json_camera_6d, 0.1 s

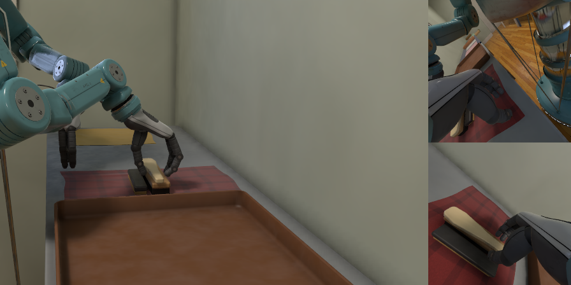R -128 58 1182, -3 97 24, 97 -2 22, 36, tips 15 22 124, 21 73 125, 4 73 125. L -341 40 1276, -3 98 20, -26 -20 95, 40, tips 15 -20 124, 21 -74 125, 4 -75 125. Base. Camera 353, 3 -98 -21
{"right": {"position": [-0.128, 0.058, 1.182], "rotation": [-0.224, -0.237, 0.945, 0.974, -0.025, 0.225], "gripper": 0.036, "thumb": [0.015, 0.022, 0.124], "index": [0.021, 0.073, 0.125], "middle": [0.004, 0.073, 0.125]}, "left": {"position": [-0.341, 0.040, 1.276], "rotation": [-0.965, 0.027, -0.260, -0.260, -0.196, 0.946], "gripper": 0.040, "thumb": [0.015, -0.020, 0.124], "index": [0.021, -0.074, 0.125], "middle": [0.004, -0.075, 0.125]}, "base": [0.000, 0.000, 0.000]}

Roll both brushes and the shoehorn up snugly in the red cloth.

{"right": {"position": [-0.127, 0.057, 1.182], "rotation": [-0.224, -0.236, 0.946, 0.974, -0.024, 0.224], "gripper": 0.041, "thumb": [0.015, 0.019, 0.124], "index": [0.021, 0.075, 0.125], "middle": [0.004, 0.075, 0.125]}, "left": {"position": [-0.341, 0.040, 1.276], "rotation": [-0.965, 0.027, -0.260, -0.260, -0.196, 0.946], "gripper": 0.040, "thumb": [0.015, -0.019, 0.124], "index": [0.021, -0.075, 0.125], "middle": [0.004, -0.075, 0.125]}, "base": [0.000, 0.000, 0.000]}
